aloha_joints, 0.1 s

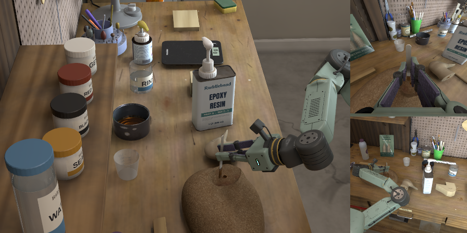R joints 58 109 -77 127 -129 105 99, 758 -71 1048, 72 -53 -45, -59 -80 0, 8. Torso joints 611. Base. Camera 952 1031 1980, -5 -80 -59, -100 7 0
[1.018, 1.894, -1.338, 2.219, -2.257, 1.831, 1.722, 0.07, 0.611, 0.000, 0.000, 0.000]

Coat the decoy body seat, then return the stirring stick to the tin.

[0.994, 1.897, -1.337, 2.223, -2.244, 1.852, 1.743, 0.00, 0.611, 0.000, 0.000, 0.000]
